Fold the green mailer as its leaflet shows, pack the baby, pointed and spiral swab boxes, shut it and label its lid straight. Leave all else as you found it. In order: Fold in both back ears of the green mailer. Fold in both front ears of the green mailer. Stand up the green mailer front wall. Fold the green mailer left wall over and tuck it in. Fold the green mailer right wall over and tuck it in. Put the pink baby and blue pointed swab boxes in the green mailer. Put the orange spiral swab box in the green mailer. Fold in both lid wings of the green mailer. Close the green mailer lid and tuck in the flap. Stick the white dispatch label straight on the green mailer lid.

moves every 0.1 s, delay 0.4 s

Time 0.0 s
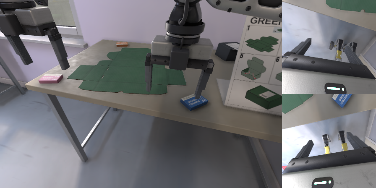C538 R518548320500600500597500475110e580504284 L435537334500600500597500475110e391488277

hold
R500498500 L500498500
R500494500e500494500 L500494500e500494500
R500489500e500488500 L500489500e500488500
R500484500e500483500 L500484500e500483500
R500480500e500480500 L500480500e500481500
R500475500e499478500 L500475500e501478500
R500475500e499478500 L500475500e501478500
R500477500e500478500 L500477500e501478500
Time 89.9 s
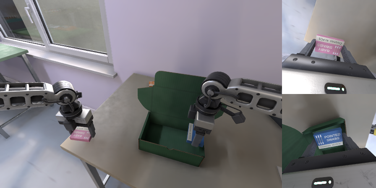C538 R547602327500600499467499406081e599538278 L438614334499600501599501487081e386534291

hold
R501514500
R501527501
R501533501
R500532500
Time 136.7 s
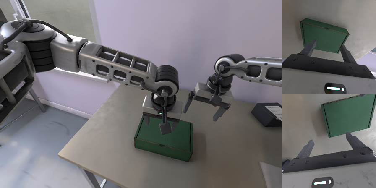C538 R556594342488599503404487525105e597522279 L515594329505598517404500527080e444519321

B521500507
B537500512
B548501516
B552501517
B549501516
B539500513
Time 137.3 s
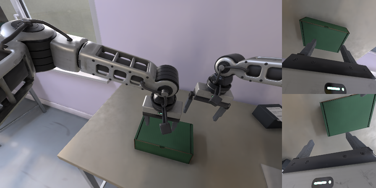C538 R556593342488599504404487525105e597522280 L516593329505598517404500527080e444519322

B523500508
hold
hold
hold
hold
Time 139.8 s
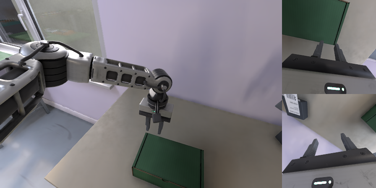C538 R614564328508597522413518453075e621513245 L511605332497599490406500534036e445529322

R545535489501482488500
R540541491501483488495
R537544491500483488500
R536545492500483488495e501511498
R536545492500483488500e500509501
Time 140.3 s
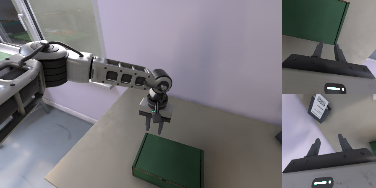C538 R644571320517594530440534428059e626520232 L511605332497599490406500534036e445529322

R535545492501483488495
R535545492501484488500
R533542492500485489500
R520526496500490493500
R506509500
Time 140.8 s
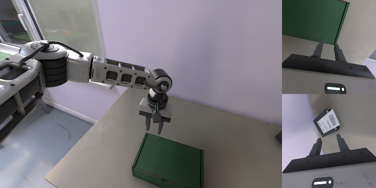C538 R665594315527589538474544414049e627527229 L511605332497599490406500534036e445529322

hold
hold
hold
hold
R499500500
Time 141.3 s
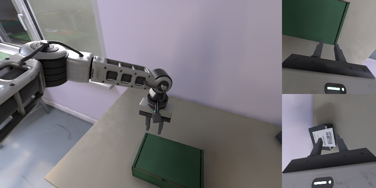C538 R678611312531584545500547412044e626534233 L511605332497599490406500534036e445529322

L500500499
hold
R500500500
hold
hold
R497509504500501500500
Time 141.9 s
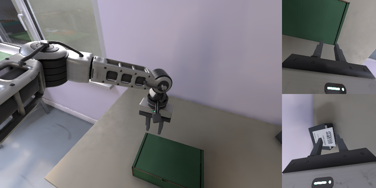C538 R678611312531584545500547412044e626534233 L511605332497599490406500534036e445529322

R494519508500502500500
R495523511
R499520511
R500510509
R501500507500500500497
R501492504
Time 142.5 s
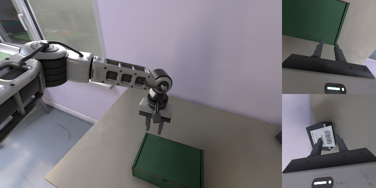C538 R676616315532584544498547412044e625535235 L511605332497599490406500534036e445529322

R500488502500500500496
R500486502
R500488502
R500492500
hold
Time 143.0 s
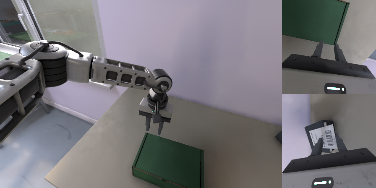C538 R677618318532584543498546411039e624539241 L511605332497599490406500534036e445529322

hold
R500500500500500500496
hold
hold
hold
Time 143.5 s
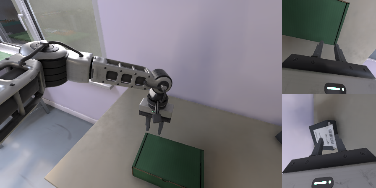C538 R676614319532584544498547412038e624536239 L511605332497599490406500534036e445529322

R500500500500500500466
hold
hold
hold
hold
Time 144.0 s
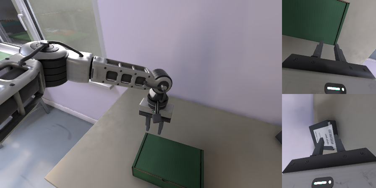C538 R676614318532584544498547412020e624536239 L511605332497599490406500534036e445529322

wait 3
R501500500
hold
hold
R501489502
R501478504
R501471507
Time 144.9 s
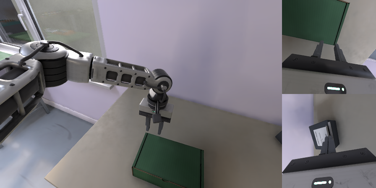C538 R677614319532584544498547412000e624536239 L511605332497599490406500534036e445529322

R500471508
R500468513
R500466518
R500465523
R498466522
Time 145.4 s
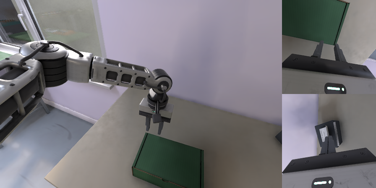C538 R677604321532584544498547412000e625533238 L511605332497599490406500534036e445529322

R483470511501501499500e500482496
R466474499503503499500e507479477
R456476492503504499500
R451476492503503499500
R449475493503503500500
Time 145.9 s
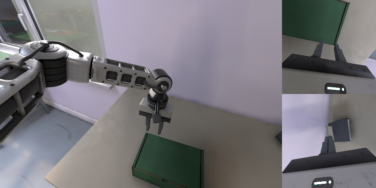C538 R676586330532584544498547412000e623528244 L511605332497599490406500534036e445529322

R448474493503504500500
R448475492503504499500
R447478492503503499500
R445484492503503500500
R443489492503504500500e499492504
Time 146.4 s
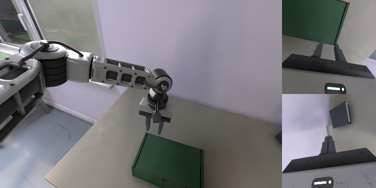C538 R651572327536581547493552415000e626520231 L511605332497599490406500534036e445529322

R442494492503504500500e497489512
R442498492503503499500e496490518
R443500491503503499500e494488523 L500500500
R443500491503503500500
R442500492503504500500
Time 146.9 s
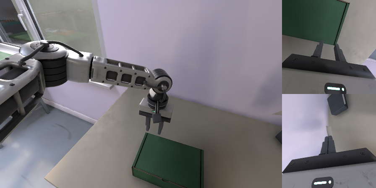C538 R621563322541577549489558419000e626518228 L511605332497599490406500534036e445529322

R442502492503504500500
R443506492504503500500
R445512491504503500500e469490550
R447519492504503500500
R449525493503503500500
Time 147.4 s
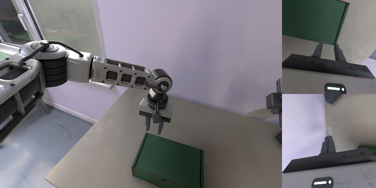C538 R589562318545573551485563424000e621511243 L511605332497599490406500534036e445529322

R451530493503503500500e451511551
R453533493504504500500e441508547
R453534493504503500500e434504540
R453534493504503500500e429503532
R454534493504503500500e432515525
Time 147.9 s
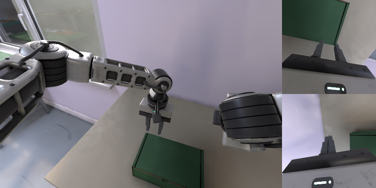C538 R560572313549569553481568429000e603508270 L511605332497599490406500534036e445529322

R454534493503503500500e434519518
R465525494502502500500e449514509
R484511496
R497502499 L500500500
hold
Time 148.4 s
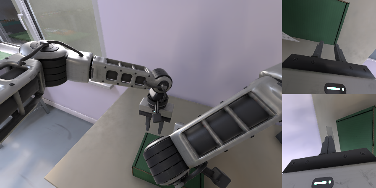C538 R535590309553564555478573436000e568513291 L511605332497599490406500534036e445529322

hold
hold
R500508499500499500500 L520502491
R500516498 L539504482
R499517495 L548505477
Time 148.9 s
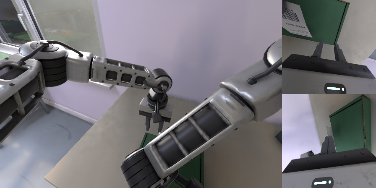C538 R528595308554564555477574437000e555517293 L511605332497599490406500534036e445529322

R498515492 L545507479
R496515490 L531515483502500499500
R496516490 L515523489503500499500
R496516491 L505517495502500499500
R497517492
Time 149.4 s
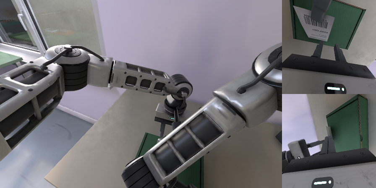C538 R528601307553564556477574437000e553521294 L526607324496599490406500534036e457531321

R498518494
R498517496 L500501500
R499510498 L500506500501500500500
L500512499
L500515499501500499500
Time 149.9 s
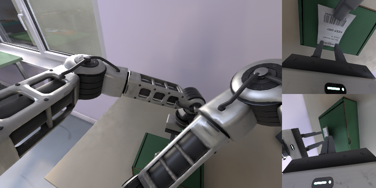C538 R526610302553564556477574437000e548528294 L533614320497600493406500534036e466536318

R500500500 L499514500501500499500
L499508500
hold
hold
R500500500500500500525
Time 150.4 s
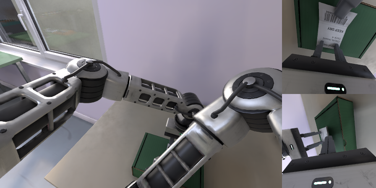C538 R526613301553564556477574437000e547532294 L533618320498600494406500534036e467538318

hold
hold
hold
hold
hold
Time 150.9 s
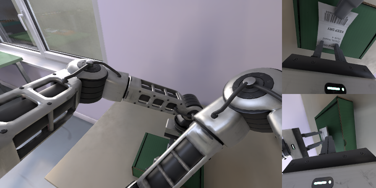C538 R526613301553563556477575437000e547532294 L533619320498600495406500534036e467538318

hold
hold
R499500497
R497500491
R495501486
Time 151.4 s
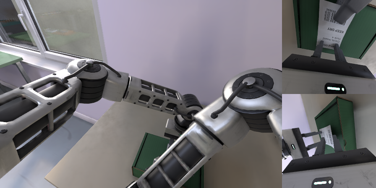C538 R526613301553563556477574437025e547532294 L533619320498600495406500534036e467538318

R494501484
R498497486494500502500
R503493490484500506500
R508489493478500509500
R512488493476499511500
R519490492478498514500
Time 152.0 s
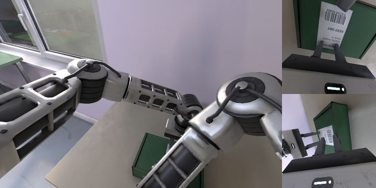C538 R524613296553563556477575437025e544534294 L533619320498600495406500534036e467538318

R527493492481497517500
R534495492483496520500
R539496492485496522500
R542495492488497519509 L499501500
R544494493491498514500 L499493499
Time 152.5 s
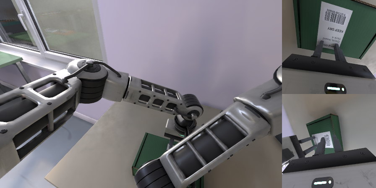C538 R529608290539587529469542415025e568525293 L533619320498600495406500534036e467538318

R546493494493498509512e547493440 L495490489501500500500
R548492494496499504500e536500442 L490494473504500499500
R550492495497500501514e529506444 L489502471505500498500
R550492495497500500500e522509446 L494507484
R539494497498500500500e513505460 L498509496
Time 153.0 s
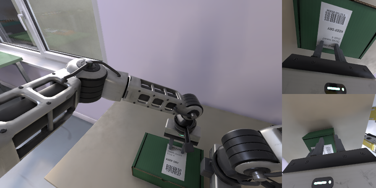C538 R550605286505600506466508406034e610519266 L533618320498600495406500534036e466537318

R519497499 L499511499
R504499500 L500503499
L499493497
L496490489e499490501
L492494476
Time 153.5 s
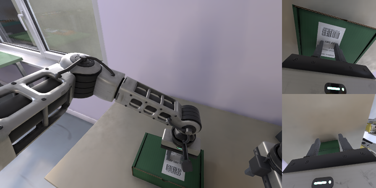C538 R574601283499600501466500406060e625521237 L529619310500600500406500534036e463535319

L491502474
L494507486
L498509496
L500509499
L500498500
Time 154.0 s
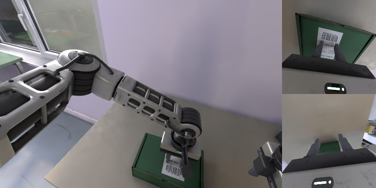C538 R576601283500600500466500406060e625521236 L527617305500600500406500534036e463533320

L500480500
L496464505500500500511
L489457512
L482457519500500500517
L477460524
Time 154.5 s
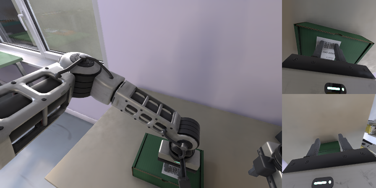C538 R576601283500600500466500406060e625521237 L526619301500600500406500534036e463535320

L475461527499500501516
L475461528
L480470521500500500500
L490486510
hold
